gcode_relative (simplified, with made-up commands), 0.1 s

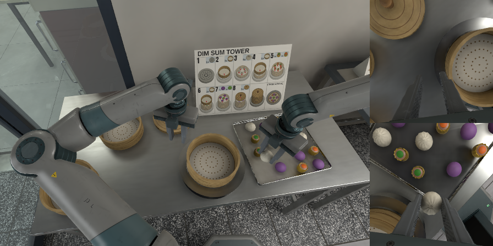R 453 -35 121, 1 0 -100, -78 -63 0, 39. L 503 287 166, 0 0 -100, -29 -96 0, 34. Base. Camera 122 256 802, 57 1 -82, 0 -100 -1

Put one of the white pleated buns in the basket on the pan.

T1 G91 G1 X-2.9 Y19.4 Z8.9 A-0.1 B0.2 C0.5 S37.4
T2 G91 G1 X10.8 Y18.5 Z-5.3 A-0.1 B0.0 C-0.3 S34.4
